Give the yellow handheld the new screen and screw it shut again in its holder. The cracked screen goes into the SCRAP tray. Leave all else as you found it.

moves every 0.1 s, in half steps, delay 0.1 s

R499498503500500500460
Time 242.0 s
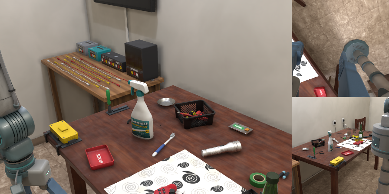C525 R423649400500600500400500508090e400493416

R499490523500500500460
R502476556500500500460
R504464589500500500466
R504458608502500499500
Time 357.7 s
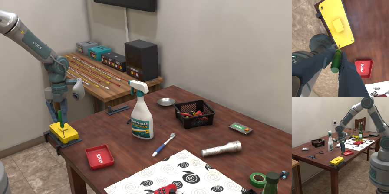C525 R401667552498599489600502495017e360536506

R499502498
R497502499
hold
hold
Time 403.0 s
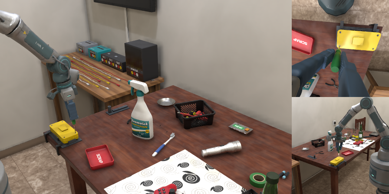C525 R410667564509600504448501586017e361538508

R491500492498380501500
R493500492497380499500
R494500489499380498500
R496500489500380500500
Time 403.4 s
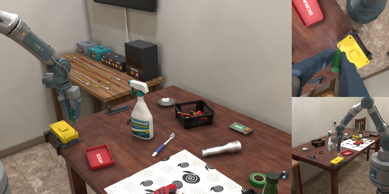C525 R408667563504600509402502520017e362537506

R498500488500380500500
R501500489499382498500
R503500489499382498500
R505500490499380498500
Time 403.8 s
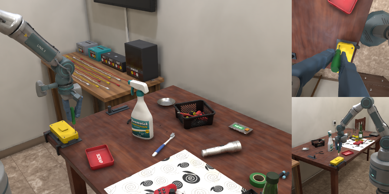C525 R408667561496599509419502441017e364537505

R506500492499380498500
R506500494499380498500
R507500496499390498500
R503496497
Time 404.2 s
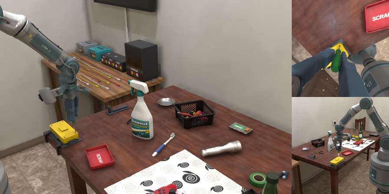C525 R409667559491600503490502401017e366539507

R499490498501490497500
R497478499501510497500
R499470498
R499478498
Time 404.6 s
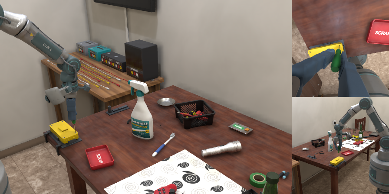C525 R410666559491600501513502401017e366539507

hold
R497496499
hold
hold
hold
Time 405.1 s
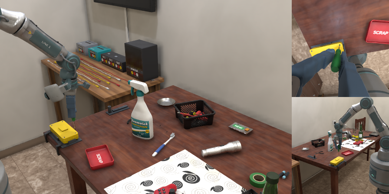C525 R410663559491600501513502401017e365538506

R508488518500516500500
R518480542500534500500
R529480570500554500500
R538488589500568500500
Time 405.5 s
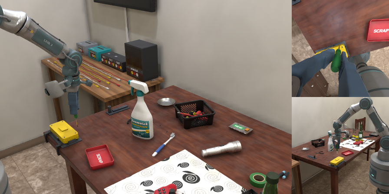C525 R412661565491600502497502400017e366539507

R543492599502576499500
R546492601502578499500
R545490599504578499500
R543490599502578499500
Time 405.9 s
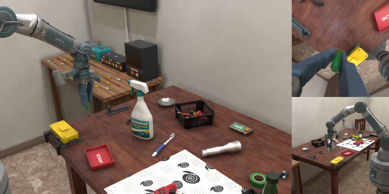C525 R422660585493600505447501415017e371547517

R543490599502578499500
R546490601501578497500
R546490601501578497500
R543490599501578497500
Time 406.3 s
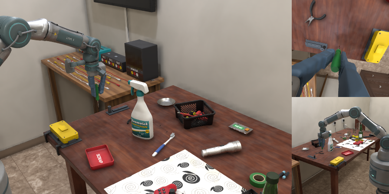C525 R431658605497600508410501456017e377560528

R543494593503574497500
R539502586503566497500
R525520557502546499500
R511534528502524499500
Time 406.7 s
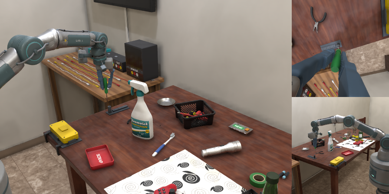C525 R439658624502600508400502504017e382580541

R502524508
R500506500
R497498497
hold
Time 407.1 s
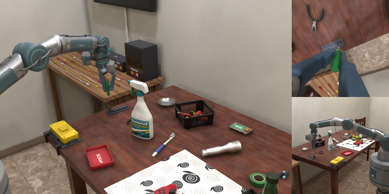C525 R441663626503600509400502510017e383588544

hold
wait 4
R497494497
hold
hold
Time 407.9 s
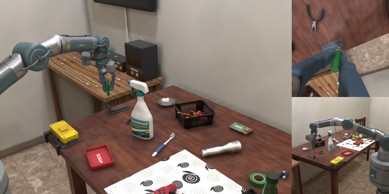C525 R440663626503600509400502509017e383588544

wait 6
R497506497
R494514496
R494518496
R495514497
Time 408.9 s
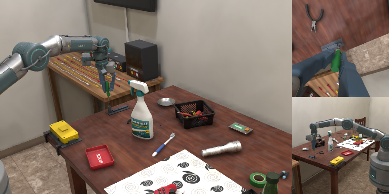C525 R440664626503600509400502509017e383588544

R497522499
R497534499
R499542496
R497538497
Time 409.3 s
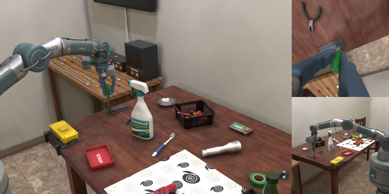C525 R440668626503600509400502509017e383589544

R497522497
hold
hold
hold
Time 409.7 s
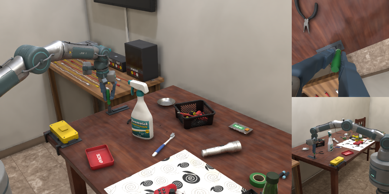C525 R440675626503600509400502509017e384591545

hold
R497496497500500500517
hold
hold
hold
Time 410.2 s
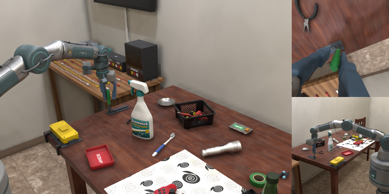C525 R440675626503600509400502509034e384591545

hold
hold
hold
R491474499
R489450499
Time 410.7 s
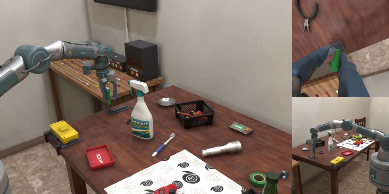C525 R440675626503600508400502509034e384591545

R489416499
R489406491501498502540
R470424468499490504540
R447464435497480505540
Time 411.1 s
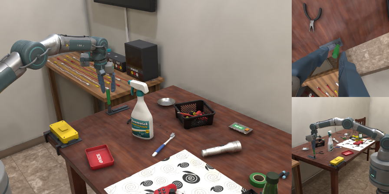C525 R439664626503600509400502509034e382584543

R430498416496472506540
R426512410496468508540
R426522409494468508540
R428522408494470508535
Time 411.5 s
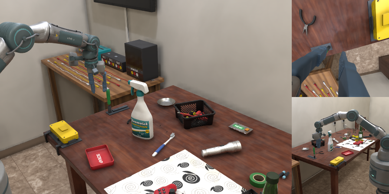C525 R426659611497600507400498492048e375564533

R426522409494470508500
R428520408494468508500
R428520408492468507500
R428520410492470507500
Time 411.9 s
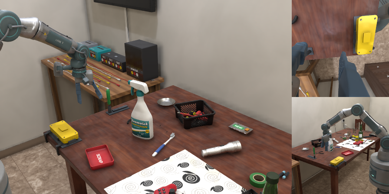C525 R412664593491600503405493470083e369552525

R426522410492470507500
R428520410492468507500
R430520409491468505500
R435524416493472504500
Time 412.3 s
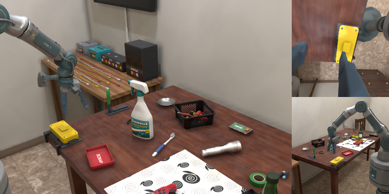C525 R397669575487599496414487451083e364544518

R452534438495480504500
R474538464496488501500
R489528487496496501500
hold
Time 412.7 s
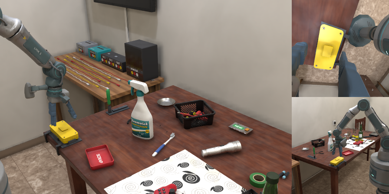C525 R388675563487599491422484439083e361542516

hold
hold
hold
hold
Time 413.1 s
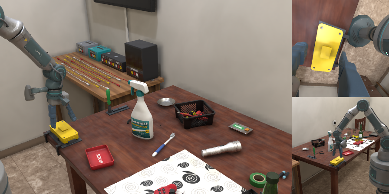C525 R387677562486598489423483439083e361543517

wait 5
R499524503
R499546503500502500500
R499548503
R500528500
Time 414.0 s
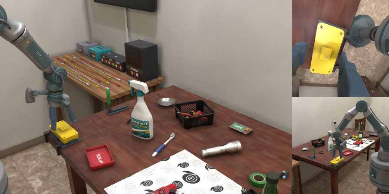C525 R387682563486598489423482439083e363545520

R499514498
R497510497
R497506499
hold
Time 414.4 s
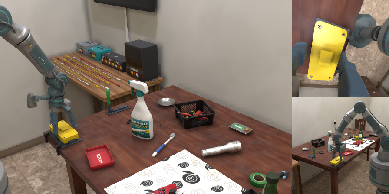C525 R388687563486598489422482439083e365548522

hold
hold
R499498498500500500479
hold
hold
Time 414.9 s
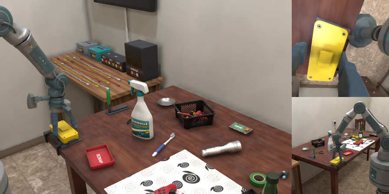C525 R388687563486598489423482439083e365548522

hold
hold
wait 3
R501496497502494499500
R504496499502488499500
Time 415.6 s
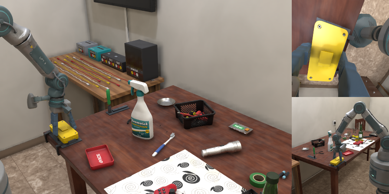C525 R388688563486598489423482439075e365548522

R506492498501490497500
R504490499
R504488499
hold
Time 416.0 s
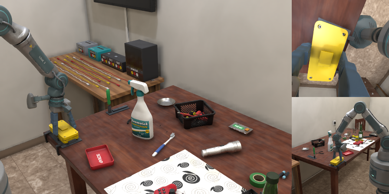C525 R388687563487599489424483437074e365547522

hold
R500494500500502500500
R494496500498508501500
hold
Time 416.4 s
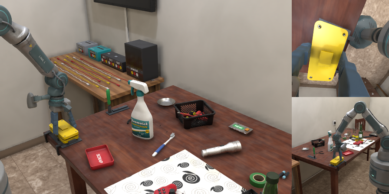C525 R388686563487599489424483437075e364547522

R496498499500504500500
hold
hold
hold
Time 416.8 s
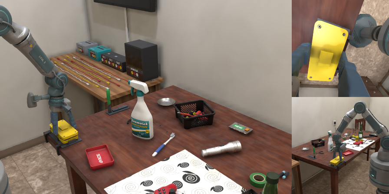C525 R388686563486599489422483439075e365547522

R497480499
R500464500
R519454513
R542460531
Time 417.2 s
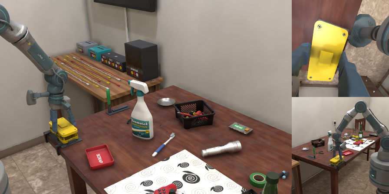C525 R388682564487599490422483440075e363546520

R567486550501498502500
R581516562
R587538566500498500500
R579544560
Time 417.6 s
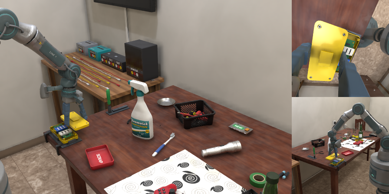C525 R400680572485598489423482439075e369551524

R551550540502498499500
R525552519
R506544504
R500530500
